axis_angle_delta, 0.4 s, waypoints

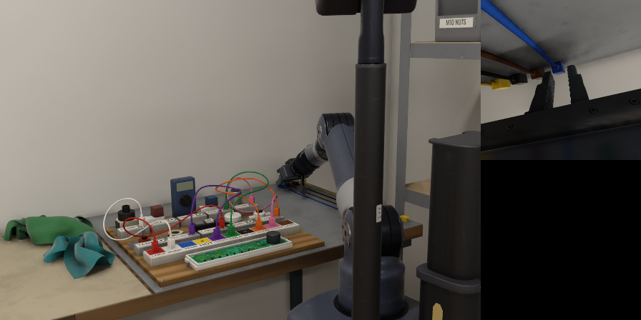R 784 -353 22, 82 -10 -57, 12 99 0, 22. Base. Camera -724 911 547, 79 -57 -22, -59 -81 -3

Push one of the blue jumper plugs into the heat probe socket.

position: 0.0 0.0 -0.5
